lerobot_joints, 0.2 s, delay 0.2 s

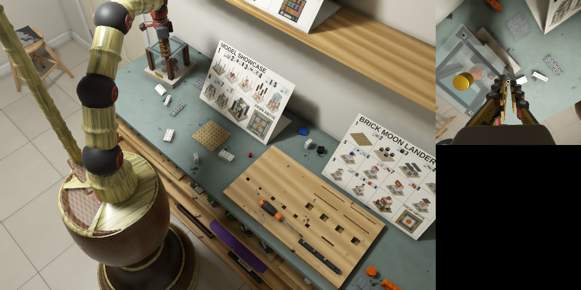R joints -41 27 24 69 -1 60 65, 549 451 188, 1 -1 -100, -40 -92 0, 7. Torso joints 216. Base. Camera -65 -753 1298, 35 47 -81, 79 -61 -1
{"j1.pos": -41.1, "j2.pos": 27.1, "j3.pos": 23.6, "j4.pos": 68.8, "j5.pos": -0.5, "j6.pos": 60.2, "j7.pos": 65.1, "grip.pos": 6, "t1.pos": 216.1, "forward.pos": 0.0, "left.pos": 0.0, "turn_left.pos": 0.0}

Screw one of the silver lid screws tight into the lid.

{"j1.pos": -40.9, "j2.pos": 27.9, "j3.pos": 23.3, "j4.pos": 67.9, "j5.pos": -0.3, "j6.pos": 60.1, "j7.pos": 122.2, "grip.pos": 0, "t1.pos": 216.0, "forward.pos": 0.0, "left.pos": 0.0, "turn_left.pos": 0.0}
